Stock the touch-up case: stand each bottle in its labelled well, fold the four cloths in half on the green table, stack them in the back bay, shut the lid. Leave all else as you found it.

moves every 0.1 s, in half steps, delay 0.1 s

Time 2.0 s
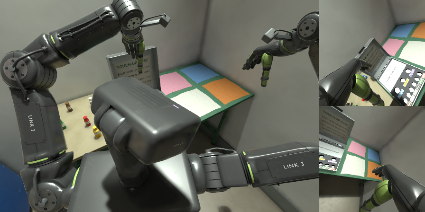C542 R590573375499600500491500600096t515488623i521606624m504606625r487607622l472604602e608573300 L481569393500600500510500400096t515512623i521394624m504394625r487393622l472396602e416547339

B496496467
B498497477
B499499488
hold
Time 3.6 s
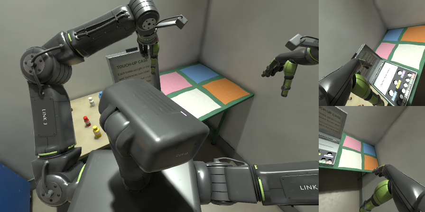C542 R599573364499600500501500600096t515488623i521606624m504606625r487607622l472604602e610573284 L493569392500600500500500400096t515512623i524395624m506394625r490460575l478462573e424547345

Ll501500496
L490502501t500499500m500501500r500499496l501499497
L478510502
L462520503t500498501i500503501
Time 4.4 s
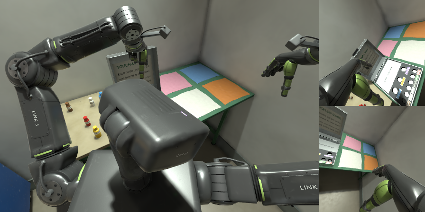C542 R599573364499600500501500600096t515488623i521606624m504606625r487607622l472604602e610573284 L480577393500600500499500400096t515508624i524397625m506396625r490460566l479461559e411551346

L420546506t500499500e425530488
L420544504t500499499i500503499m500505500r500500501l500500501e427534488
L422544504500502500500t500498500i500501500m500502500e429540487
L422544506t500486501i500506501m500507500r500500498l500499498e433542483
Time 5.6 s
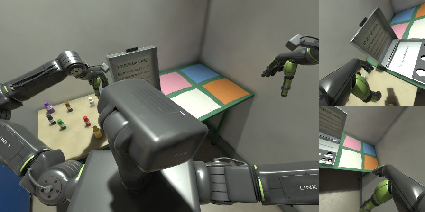C542 R599573364499600500501500600096t515488623i521606624m504606625r487607622l472604602e611574284 L428608396501600500495500400065t515492624i524412626m506413625r490460566l479461559e367580332

L422546506t500498500i500501500m500502500e464544455
R498498500 L422546506500502500500t500488499i500505500m500506499r500500499l500500499
L424548504t500497500m500503500r500500501l500501500
L430550505500502502500t500498500i500505500m500504500
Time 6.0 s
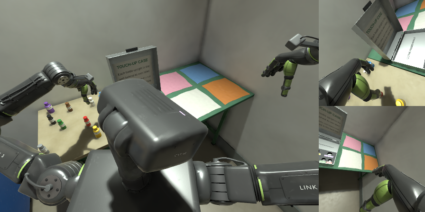C542 R599573363499600500501500600096t515488623i521606624m504606625r487607622l472604602e611574284 L411619397501600500494500400054t515485624i524416625m506417625r490460565l478461559e358591322

L440548505t500501500i500501500m500500501r500500501
L452544506t500493500i500502500m500503500r500500499l501500499
L460544505500500500500t500498500m500501500r500500499l501499500
L466546505t500493499i500505499m500505499r500500498l501499499
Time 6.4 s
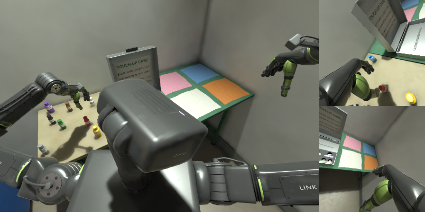C542 R599573363499600500501500600096t515488623i521606624m504606625r487607622l472604602e611574284 L399629398500600500493500400049t515483624i524419625m506420625r490460566l479461559e355599315

L472548504t500504500i500501500m500501500r500500501l500500501
L478550506m500499500r500500501
L482550505m500498500
L484546505m500499500
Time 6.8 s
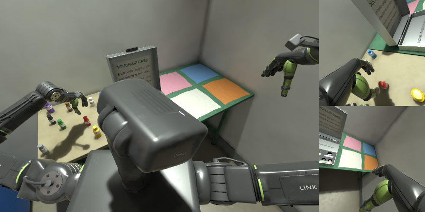C542 R599573363499600500501500600096t515488623i521606624m504606625r487607622l472604602e611574284 L394640399500600500492500400049t515484624i524420625m506421625r490460566l479461560e353603311

L486540503
L490526503
L496510502
hold
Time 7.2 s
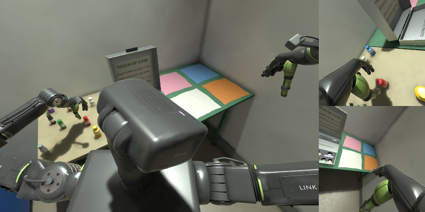C542 R599573363500600500501500600096t515488623i521606624m504606625r487607622l472604602e611574284 L391648400500600500493500400050t515486624i524420625m506420625r490460566l479461560e353605309

hold
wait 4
L502508500t500497500i500501500m500501500
L504520500t500492500i500504500m500503500r500500498l500499498
L504526500t500497500i500502500m500501500r500500499l500499500
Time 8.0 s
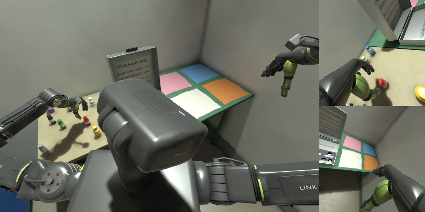C542 R599573363500600500501500600096t515488623i521606624m504606625r487607622l472604602e611574284 L391648400500600500492500400050t515485624i524420625m506421625r490460566l479461560e353605309

L502528500t500492499i500504499m500504499r500500498l500500498
L502524500t500499500i500501500m500501500r500500501l500500501
L502520500t500501500m500500501
L500518500t500498500i500502500m500501500r500500501
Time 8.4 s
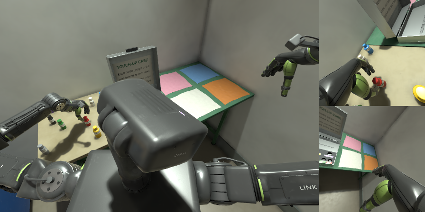C542 R599573363500600500501500600096t515488623i521606624m504606625r487607622l472604602e611574284 L392654400500600500492500400039t515478624i524424625m506424624r490460565l478461558e353606309

L498518502t500502500i500502500m500502500
Lt500497500
L500502500t500502500
Lt500502500
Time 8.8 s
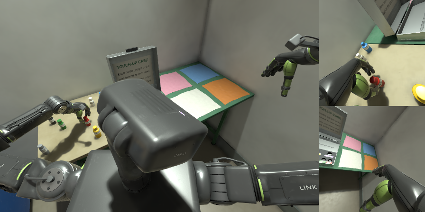C542 R599573363500600500501500600096t515488623i521606624m504606625r487607622l472604602e611574284 L392658400500600500493500400039t515479624i524426625m506425625r490460566l478460559e353607309

Lt500497500i500505500m500504500
hold
L500500500i500505500m500504500
Lt500496500i500505500m500504500
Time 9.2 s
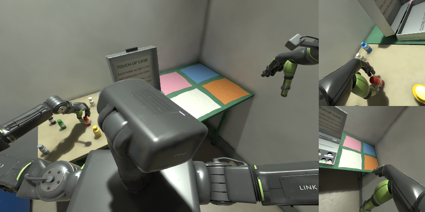C542 R599573363500600500501500600096t515488623i521606624m504606625r487607622l472604602e611574284 L392658400500600500493500400032t515476624i524430625m506429625r490460566l478460559e353607309

Li500505500m500504500
Lt500497500i500505500m500504500
Lt500497500i500505500m500504500
Lt500496500i500505500m500504500
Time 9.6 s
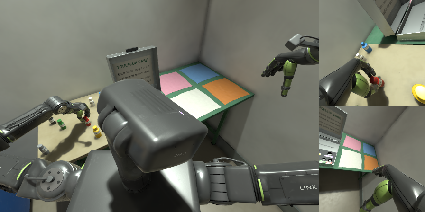C542 R599573363500600500501500600096t515488623i521606624m504606625r487607622l472604602e611574284 L392658400500600500492500400024t515473624i524436625m506433625r490460566l478460559e353607309

Li500505500m500504500
Lt500496500i500505500m500504500
Lt500501500i500501500m500504500
Lm500504501
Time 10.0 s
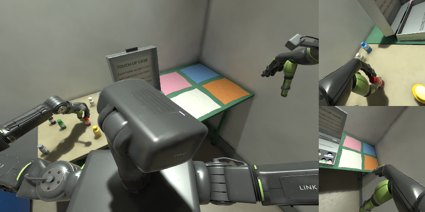C542 R599573363500600500501500600096t515488623i521606624m504606625r487607622l472604602e611574284 L392658400500600500493500400017t515471625i524440626m506438625r490460566l478460559e353607309

Li500499499m500504500
Lm500505500
Lm500506500
Lt500496499i500501500m500501499
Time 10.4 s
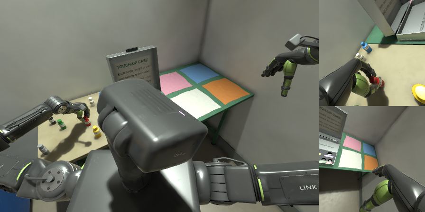C542 R599573363500600500501500600096t515488623i521606624m504606625r487607622l472604602e611574284 L392658400500600500493500400017t515473625i524439625m506442626r490460566l478460559e353607309

Lt500490498i499503499m500502498r500500498l501500499
Lt500489498r500500497l501500497
Lt500491498i499503499m500504498
Lt500491498i499505499m499506498r500500497
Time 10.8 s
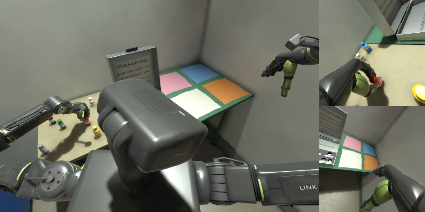C542 R599573363500600500501500600096t515488623i521606624m504606625r487607622l472604602e611574284 L392658400500600500493500400014t515470624i523440625m506442625r490460564l479460558e353607309

Lt500490497i499506499m499507497r500500497l500500498
Lt500489497l500500498
Lr500500497l500499498
Lr500500497l501499498
hold
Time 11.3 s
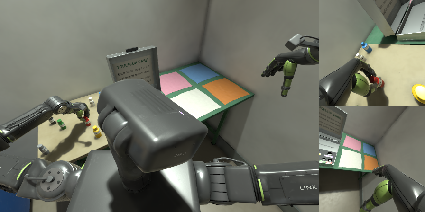C542 R599573363500600500501500600096t515488623i521606624m504606625r487607622l472604602e611574284 L392658400500600500492500400013t515470624i523440625m506443625r490460560l479460555e353607309

L500492500r500499498l500499498
L500480500
L500464500
L500452500r499499499l500499498
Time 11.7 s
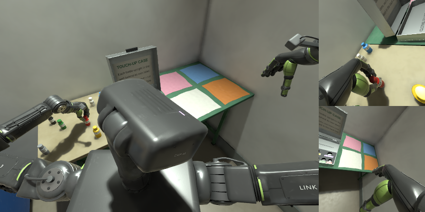C542 R599573363500600500501500600096t515488623i521606624m504606625r487607622l472604602e611574284 L392656400500600500493500400013t515470624i523440625m506443625r491459558l479459553e353606309

L502446500
L504446502
L514450503r500499499e505480512
L530456502500502500500
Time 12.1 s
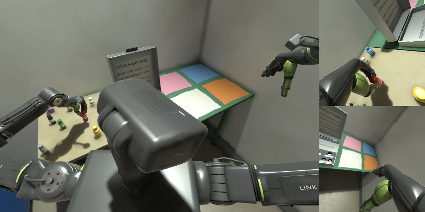C542 R599573363500600500501500600096t515488623i521606624m504606625r487607622l472604602e611574284 L392645400500600500493500400013t515470624i523440625m506443625r490459557l478458551e353605310

L550466502500504500500
L570480503500504500500
L581490506500504500500
L585496506500506498500
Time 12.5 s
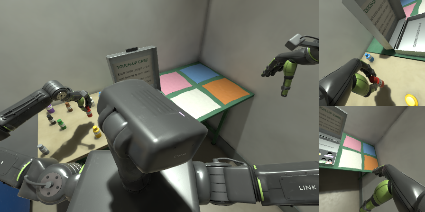C542 R599573363500600500501500600096t515488623i521606624m504606625r487607622l472604602e610574284 L403638400500600500490500400013t515470624i523440625m506443625r490458556l478458551e355600316

L587498503500506498500
L587498503e526470554
L587498503502504500500e532466556
L587496503502506500500
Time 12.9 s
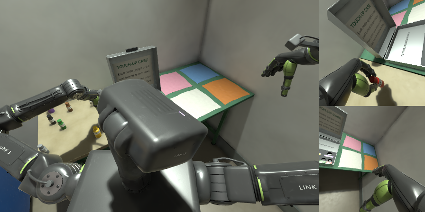C542 R599573364500600500501500600096t515488623i521606624m504606625r487607622l472604602e610574284 L422637401501600500487500401013t515470624i523440625m506443625r490458556l478458551e360594327

L587498503500506498500
L585498504500504498500
L585496504502504498500
L585496504502506498500e554474554
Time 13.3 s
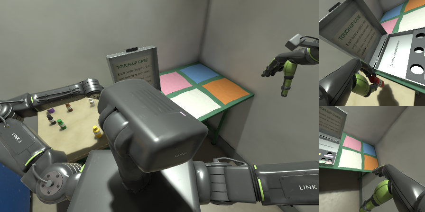C542 R599573364500600500501500600096t515488623i521606624m504606625r487607622l472604602e610574284 L441637402501600501483501401013t515470624i523440625m506443625r490458556l478458551e369589340

L585498504500506500500
L585498504502504500500
L584498502502504498500
L584496502500506498500
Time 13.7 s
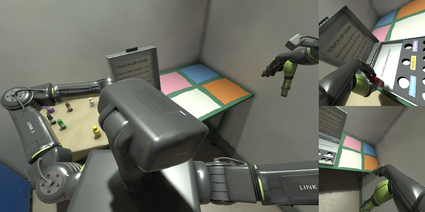C542 R599573364499600499501501600096t515488623i521606624m504606625r487607622l472604602e611574284 L461637402501600501479502402013t515470624i523440625m506443625r490458556l478458551e382584353

L584496502e575482540
L583496504502504498500e575482534
L583496504502506498500
L584496502502506500500
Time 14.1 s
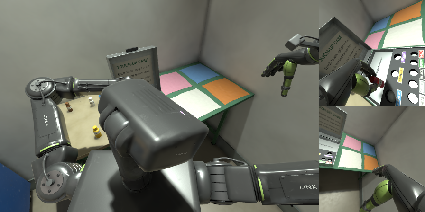C542 R599573364499600499501501600096t515488623i521606624m504606625r487607622l472604602e610573284 L480636403502600501476502403013t515470624i523440625m506443625r490458556l478458551e398580361

L584496502502504500500i499506498m500505498r500499500
L584496502502504498500
L582498502500506498500e579496516
L582496502500506498500
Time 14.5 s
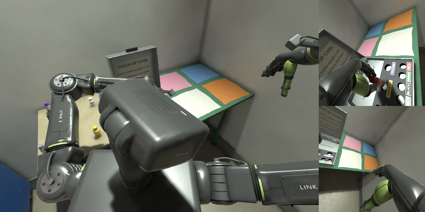C542 R599573364499600499501501600096t515488623i521606624m504606625r487607622l472604602e610573284 L499636404502600502472503404013t515470624i523440625m506443625r490457556l478458551e415580367

L582496502502504498500
L580498500502504498500
L570502501502504500500t501487496i499507497m500506497
L556508502502504500500t501485496i499508497m500507497e557526506
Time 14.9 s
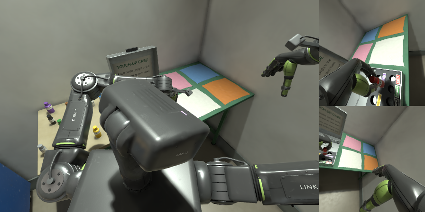C542 R599573364499600499501501600096t515488623i521606624m504606625r487607622l472604602e610573284 L518636405503600502469503405013t515470624i523440625m506443625r490457556l478458551e432581369

L538518501t501487496i499507497m500506497e537540509
L520530500t500490497i499506498m500505498e521550512
L508534499500500498500e511552513
L500532498e505550512
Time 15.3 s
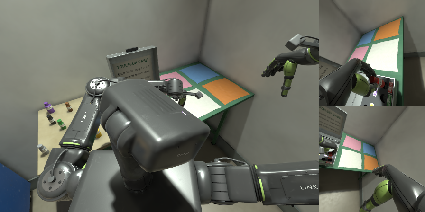C542 R599573364499600499501501600096t515488623i521606624m504606625r487607622l472604602e610573284 L527640405502600503467503406013t515470624i524441625m506443625r490457556l478458551e441589371

L498522498t501489497e500534506
L498510498e502516502
hold
hold
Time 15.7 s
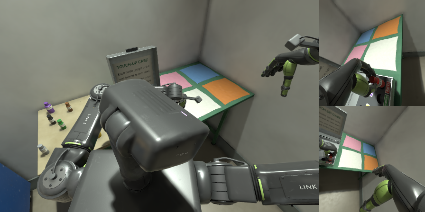C542 R599573364499600499501501600096t515488623i521606624m504606625r487607622l472604602e610573284 L528645405503600502467503406013t514470624i524441625m506443625r490457556l478458551e441596373

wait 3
L496496498
hold
hold
L498498498
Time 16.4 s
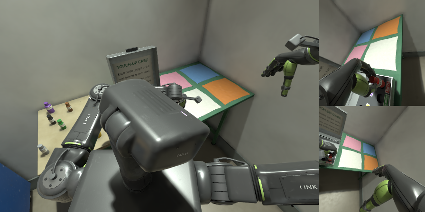C542 R599573364499600499501501600096t515488623i521606624m504606625r487607622l472604602e610573284 L528645405503600503467503406013t514470624i524441625m506443625r490457556l478458551e441596373

Lt502489497
hold
L496502500
L492508501
L492510501
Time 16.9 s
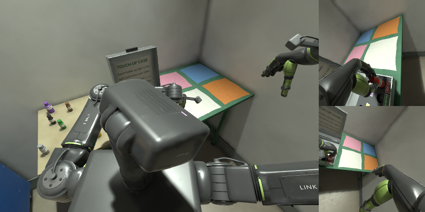C542 R599573364499600499501501600096t515488623i521606624m504606625r487607622l472604602e610573284 L527646405503600503467503406013t515470624i524441625m506443625r490457556l478458551e440596373

L492508501
L494508500
L496506500
L498506498
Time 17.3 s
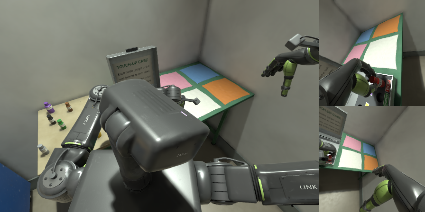C542 R599573364499600499501501600096t515488623i521606624m504606625r487607622l472604602e610573284 L526648405503600502467503406013t515470624i524441625m506443625r490457556l478458551e439598373

L498506498
L498506498
L498504498
L498502498
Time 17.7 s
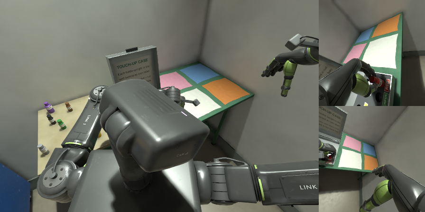C542 R599573364499600499501501600096t515488623i521606624m504606625r487607622l472604602e610573284 L526650405503600502467503406013t515470624i524441625m506443625r490457556l478458551e439599373

hold
hold
hold
L500504500
L500512500e504518502
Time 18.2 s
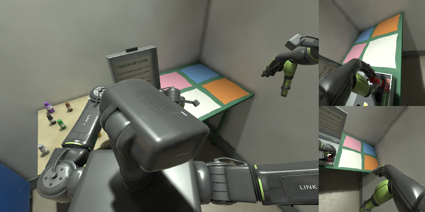C542 R599573364499600499501501600096t515488623i521606624m504606625r487607622l472604602e610573284 L526651405503600503467503406013t515470624i524441625m506443625r490457556l478458551e439599374

L500516500e506530504
L498514500e502524502
L498514500e502514500
L498514498e502512500
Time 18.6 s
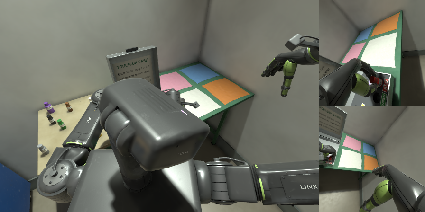C542 R599573364499600499501501600096t515488623i521606624m504606625r487607622l472604602e611573284 L526654405503600502467503406013t515470624i524441625m506443625r490457556l478458551e440603374

L500506498e504504500
Le504502500
hold
hold
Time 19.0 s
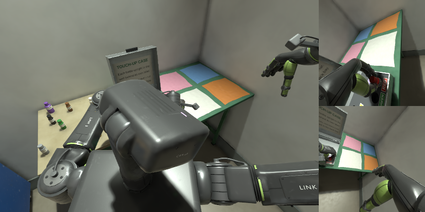C542 R599573364499600500501501600096t515488623i521606624m504606625r487607622l472604602e610573284 L527656405503600503467503406013t515470624i524441625m506443625r490457556l478458551e440605374

Lt502492498i499505498m500504498
Lt501497500i500502500m500501500
Lt500501500i500499500m500499500
Lt500503500i500497500m500496500
Lt500505500i500495500m500494500
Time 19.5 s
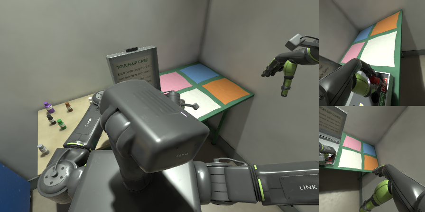C542 R599573364499600500501500600096t515488623i521606624m504606625r487607622l472604602e610573284 L527656405503600503467503406015t515471624i524440625m506442625r490457556l478458551e440605374

Lt500509500i500489500m500486500r500501502l500502504
Lt500505500i500491500m500489500r500502506l500501503
Lt500502500i500494500m500493500r500501504l501502506
Lr500501503l500501503
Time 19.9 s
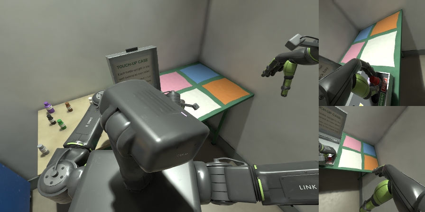C542 R599573364499600499501501600096t515488623i521606624m504606625r487607622l472604602e610573284 L527656405503600502467503406033t515478624i524431625m506430625r490458558l478459553e440605374

Lt500499500r500500502l500500503
Ll500500502
Lr500500502
L498496500r500500502
L498484498r500500502l500500501
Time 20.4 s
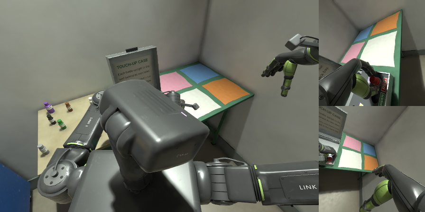C542 R599573364499600499501501600096t515488623i521606624m504606625r487607622l472604602e610573284 L527656405503600502467503406034t515478624i524429625m506429625r490459563l478460558e440605374

L498472498r500500502
L496464498
L496460498r500501501l501501501
L498462498r500501501
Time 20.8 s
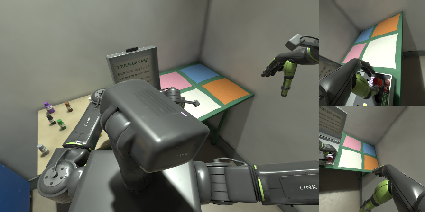C542 R599573364499600499501501600096t515488623i521606624m504606625r487607622l472604602e610573284 L526650405503600503467503406034t515478624i524429625m506429625r490459565l478460559e439603374

L498468498
L498480498
hold
L498498500
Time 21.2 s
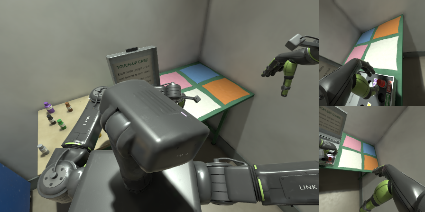C542 R599573364499600499501501600096t515488623i521606624m504606625r487607622l472604602e610573284 L526645405503600503467503406034t515478624i524429625m506429625r490460566l479461559e439600374

hold
L498498498
L488490497
L476480496
L460472495
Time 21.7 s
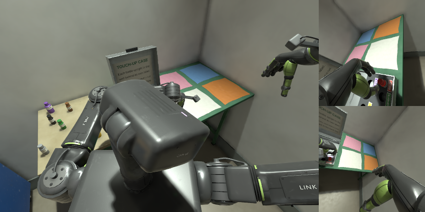C542 R599573364499600499501501600096t515488623i521606624m504606625r487607622l472604602e610573284 L525644405503600503467503406034t515478624i524429625m506429625r490460566l479461559e439600374

L445466494
L429470493500498500500e440478497
L417476494500496500500t500501500i500499500m500499500
L413486493498494502500
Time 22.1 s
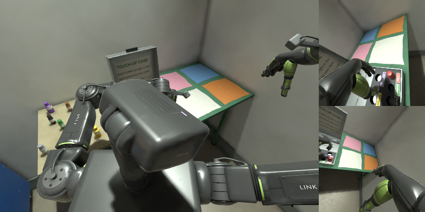C542 R599573364499600499501501600096t515488623i521606624m504606625r487607622l472604602e610573284 L512637404503600503468504405034t515478624i524429625m506429625r490460566l479461559e427596373

L411494493498494502500
L411498493500494500500
L409500493500492500500t500501500i500499500m500499500
L409498493498492502500e426498474
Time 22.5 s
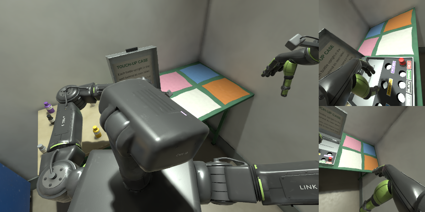C542 R599573364499600499501501600096t515488623i521606624m504606625r487607622l472604602e610573284 L492636403503600503473504404035t515478624i524428625m506428625r490460566l479461559e410596371

L411498493498494502500t500501500i500499500e425494468
L411498493498494500500
L409498493498492500500t500501500i500499500m500499500
L409498495500492502500
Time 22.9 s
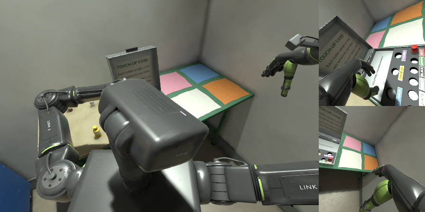C542 R599573364499600500501500600096t515488623i521606624m504606625r487607622l472604602e610573284 L473636401502600502478503402037t515479624i524427625m506427625r490460566l479461559e393597364

L411498495500494502500t500501500i500499500m500499500
L411500493498494500500t500501500
L411500493498492500500t500501500i500499500m500499500
L409498493500492500500t500501500e443504438
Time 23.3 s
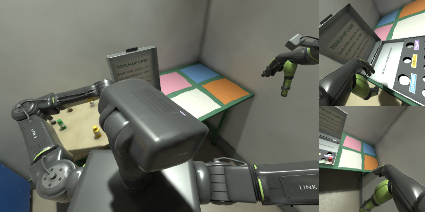C542 R599573364499600499501501600096t515488623i521606624m504606625r487607622l472604602e610574284 L453637400502600502483502401039t515480624i524426625m506426625r490460566l479461559e377600353

L409498493500494502500t500501500i500499500m500499500
L411498493498494502500
L411500493498492500500t500501500i500499500m500499500
L409500495500492500500
